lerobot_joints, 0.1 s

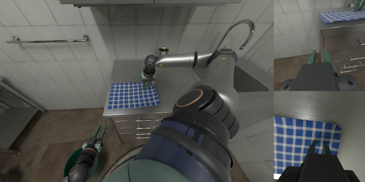R joints 33 92 -46 116 -101 74 -112, 350 -445 926, 11 -8 -99, -66 -75 -1, 24. L joints 33 30 -86 110 -20 -35 65, 384 -71 846, 58 -70 -41, -77 -64 1, 24. Torso joints 383. Head -48 48. Camera 92 -58 1402, 45 -50 -74, -74 -67 0
{"right_j1.pos": 32.8, "right_j2.pos": 91.7, "right_j3.pos": -45.5, "right_j4.pos": 115.7, "right_j5.pos": -101.5, "right_j6.pos": 74.3, "right_j7.pos": -112.1, "right_grip.pos": 30, "left_j1.pos": 33.4, "left_j2.pos": 30.4, "left_j3.pos": -86.1, "left_j4.pos": 109.9, "left_j5.pos": -20.0, "left_j6.pos": -34.6, "left_j7.pos": 64.7, "left_grip.pos": 30, "t1.pos": 383.4, "pan.pos": -48.1, "tilt.pos": 48.1}

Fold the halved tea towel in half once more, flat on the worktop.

{"right_j1.pos": 31.6, "right_j2.pos": 95.0, "right_j3.pos": -47.0, "right_j4.pos": 114.7, "right_j5.pos": -99.6, "right_j6.pos": 70.7, "right_j7.pos": -114.8, "right_grip.pos": 31, "left_j1.pos": 33.4, "left_j2.pos": 30.3, "left_j3.pos": -86.2, "left_j4.pos": 109.8, "left_j5.pos": -19.9, "left_j6.pos": -34.7, "left_j7.pos": 64.6, "left_grip.pos": 30, "t1.pos": 383.2, "pan.pos": -48.1, "tilt.pos": 48.1}
